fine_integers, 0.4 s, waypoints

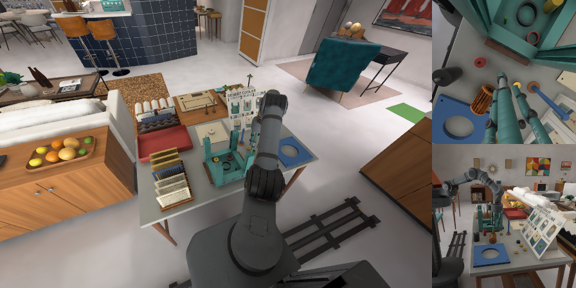R 541 -336 96, -9 11 -99, 36 93 8, 42. Base. Camera 13 139 852, 62 -25 -74, -37 -93 0
54115,-33624,9586,-5459,-29841,-1469,4208,0,0,0

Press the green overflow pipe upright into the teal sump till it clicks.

53456,-33952,6731,-5462,-29846,-1474,4207,-2,-1,0
